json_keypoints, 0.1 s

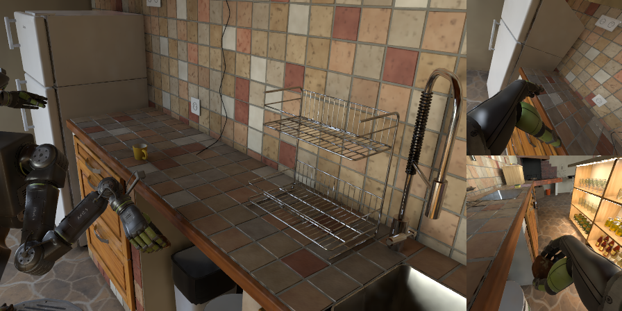R -81 -634 872, 21 -62 -76, -92 -39 6, 47, tips 14 13 124, 21 75 125, 4 74 126, -12 68 122, -27 71 109. L 432 35 1131, 44 -81 -39, -87 -49 3, 96, tips 15 12 123, 21 -106 124, 4 -106 125, -13 -107 122, -28 -104 102. Camera -1077 -995 1578, 92 13 -38, 15 -99 2
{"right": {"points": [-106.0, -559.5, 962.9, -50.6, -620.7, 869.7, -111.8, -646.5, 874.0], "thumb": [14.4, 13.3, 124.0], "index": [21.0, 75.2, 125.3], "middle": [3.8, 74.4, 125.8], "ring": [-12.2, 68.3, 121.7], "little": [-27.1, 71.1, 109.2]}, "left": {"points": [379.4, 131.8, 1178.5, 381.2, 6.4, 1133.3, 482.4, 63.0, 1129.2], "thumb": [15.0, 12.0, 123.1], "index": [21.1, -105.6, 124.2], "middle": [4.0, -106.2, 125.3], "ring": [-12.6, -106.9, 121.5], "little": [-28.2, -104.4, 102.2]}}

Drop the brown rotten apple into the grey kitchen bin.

{"right": {"points": [-106.0, -560.0, 943.1, -57.5, -624.0, 850.3, -105.0, -644.0, 853.6], "thumb": [15.0, 25.2, 122.5], "index": [21.2, 69.0, 124.3], "middle": [4.3, 68.9, 124.5], "ring": [-12.2, 68.3, 121.8], "little": [-27.0, 71.0, 109.2]}, "left": {"points": [379.4, 132.0, 1157.7, 381.2, 6.7, 1112.5, 482.3, 63.3, 1108.3]}}
